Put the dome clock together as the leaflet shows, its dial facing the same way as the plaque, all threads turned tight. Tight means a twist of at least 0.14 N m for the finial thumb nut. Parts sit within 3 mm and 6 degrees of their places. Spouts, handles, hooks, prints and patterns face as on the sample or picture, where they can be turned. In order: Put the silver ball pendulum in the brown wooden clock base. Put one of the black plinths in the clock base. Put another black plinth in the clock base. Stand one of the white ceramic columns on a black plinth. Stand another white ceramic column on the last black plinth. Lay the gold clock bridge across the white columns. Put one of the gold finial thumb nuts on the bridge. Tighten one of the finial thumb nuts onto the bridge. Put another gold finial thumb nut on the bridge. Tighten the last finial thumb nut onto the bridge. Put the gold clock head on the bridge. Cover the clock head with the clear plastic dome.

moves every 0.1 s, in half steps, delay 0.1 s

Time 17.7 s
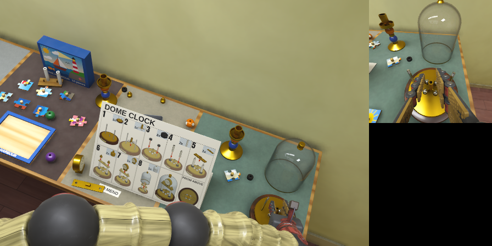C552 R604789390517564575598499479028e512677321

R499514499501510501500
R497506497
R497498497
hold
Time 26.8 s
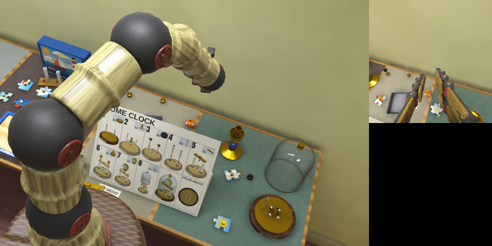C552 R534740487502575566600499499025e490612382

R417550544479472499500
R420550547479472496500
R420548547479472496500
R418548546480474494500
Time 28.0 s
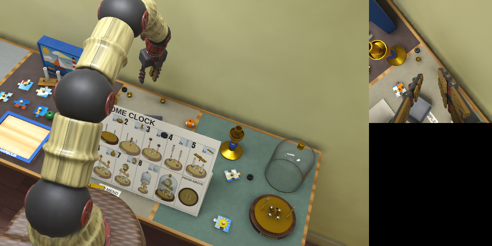C552 R483774518487597519583500556038e475635428

R424548546484472487500
R428544544486474486500
R435540540490478487500
R451530530493484490500
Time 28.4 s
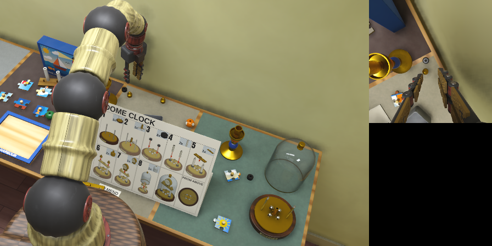C552 R467786528495600504569501572038e463654438

R468520516496488493500
R484506507
hold
hold
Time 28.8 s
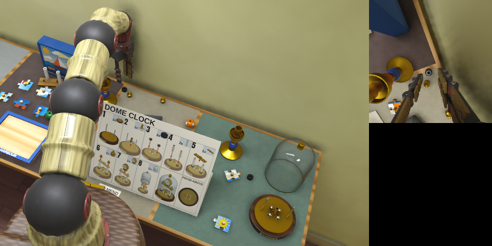C552 R459791533500600500563500578038e456666442

hold
hold
hold
R503496497500498500500
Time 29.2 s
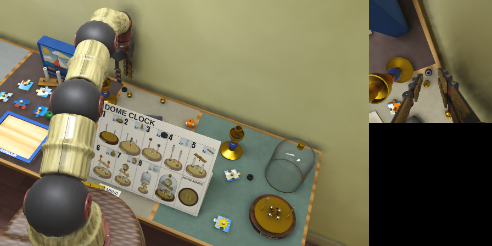C552 R459791533500600500563500578038e456666442

R506496494
hold
hold
hold
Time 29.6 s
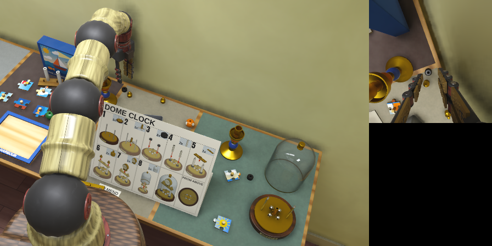C552 R459791533500600500562500578038e456666442

R500518489
R501540482
R501554482
R501548490
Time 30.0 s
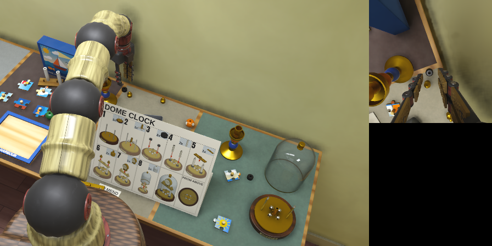C552 R459796531500600500562500578038e456668442

R500542492
R501528493
R501510496
hold
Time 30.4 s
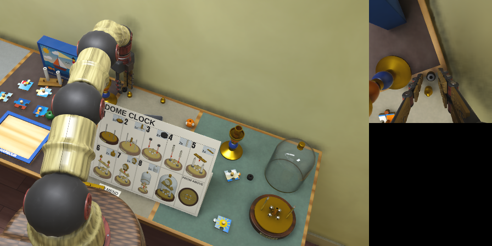C552 R459805530500600500562500578038e456675442

hold
R501496496500500500473
hold
hold
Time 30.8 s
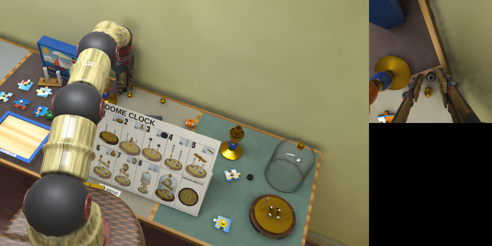C552 R459805530500600500562500578038e456676442

hold
hold
hold
hold
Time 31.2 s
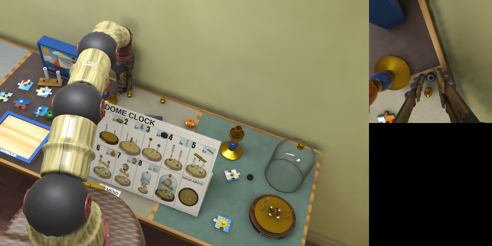C552 R459806530500600500562500578027e456676442

hold
hold
hold
hold
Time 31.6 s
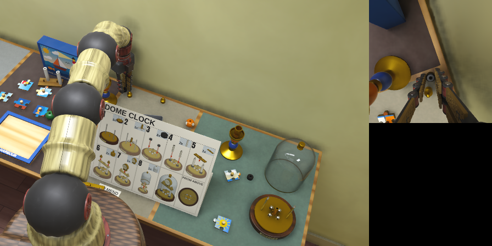C552 R459806530500600500562500578022e456676442

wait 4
R501494496
hold
hold
hold
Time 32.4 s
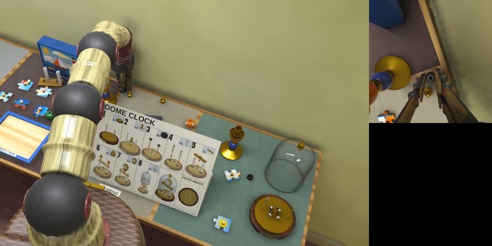C552 R459805530500600500562500578021e456675442

R503470494
R508446489
R528428474
R549434450
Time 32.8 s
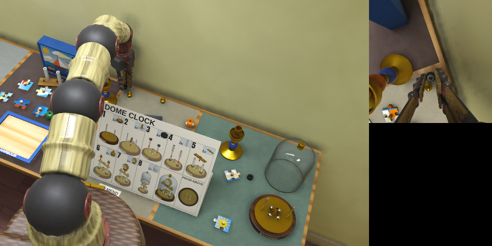C552 R460799529500600500562500579021e457669442

R570450435
R580470428
R585482423
R585482426
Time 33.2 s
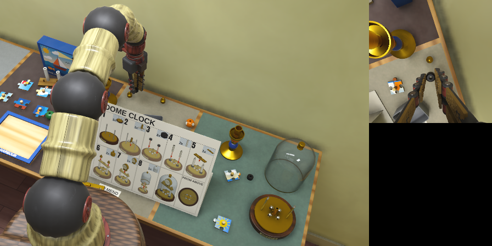C552 R475790516500600501562500578021e465651437

R583480425499498499500
R585480423
R585480423
R583482425
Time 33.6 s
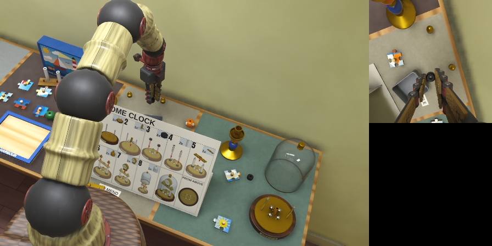C552 R493787500500600501561500579021e475640430

R585482426
R585482426497498500500
R583480425
R582482423
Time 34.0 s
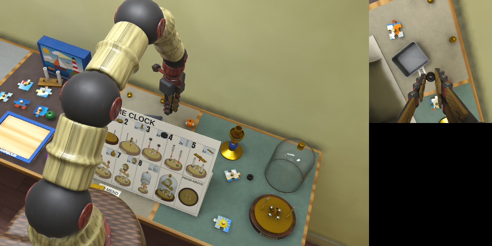C552 R511783485499600500561500580021e486632422

R582480426
R582480426
R583480425499498499500
R582482423
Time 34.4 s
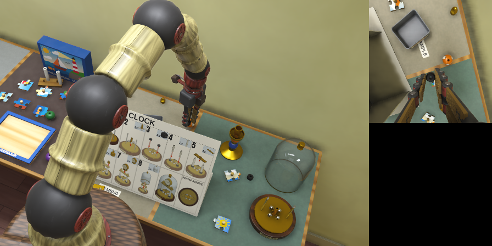C552 R529780469499600500560501580021e497627413

R582480426
R580480428
R580480428
R580482425499498499500
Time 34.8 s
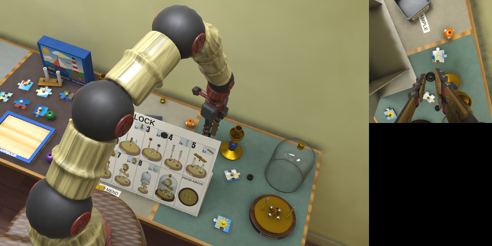C552 R547776454499600500560501580021e507623403

R580482425
R580482425
R579482423
R579484423
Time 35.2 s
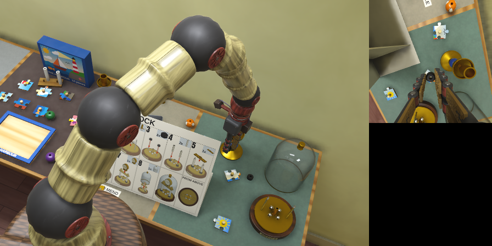C552 R565773438499600500559501581021e516621393

R579484423
R577484422499498499500
R577486422
R576488421
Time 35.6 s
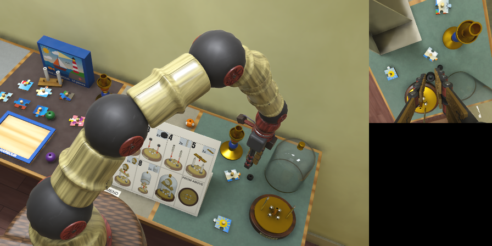C552 R582771421499600500558501581021e525620383

R575490419
R575490419
R575490419499498499500
R575490419
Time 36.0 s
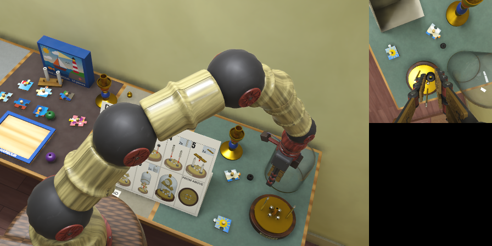C552 R599769405499600499558501581021e533622373

R569494422
R562494429
R542504449
R524514470
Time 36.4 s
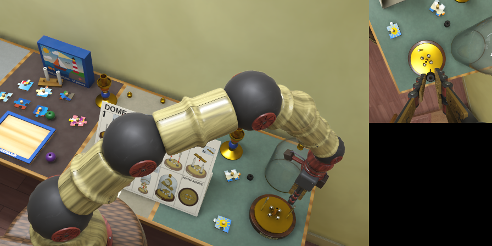C552 R614769389499600499558501582021e540626364

R506514489
R500502497
hold
hold
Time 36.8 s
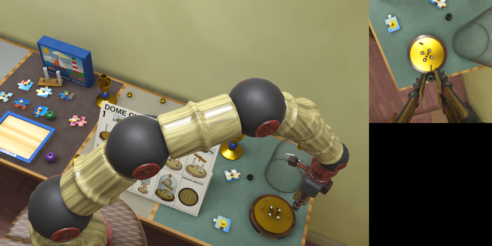C552 R615772387499600499558501582021e543629362

hold
hold
R497496500
R496496501
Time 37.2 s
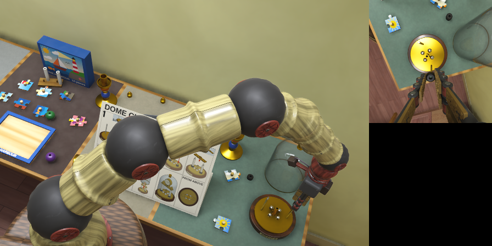C552 R615772387499600499558501582021e543629362

R494496500
hold
hold
hold
R501502499
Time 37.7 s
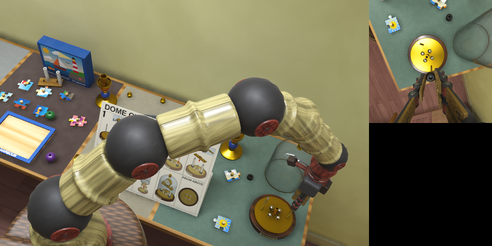C552 R615772387499600499558501582021e542629362

R501506499
R500508500
R499508499
R497510497
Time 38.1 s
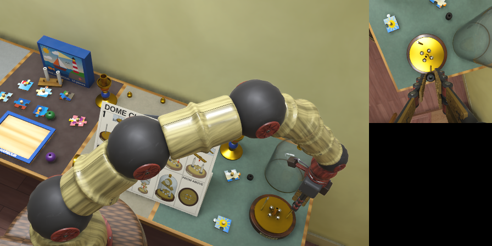C552 R616774387499600499558501582021e543630362

R497512497
R497514497
R497516497
R499504499
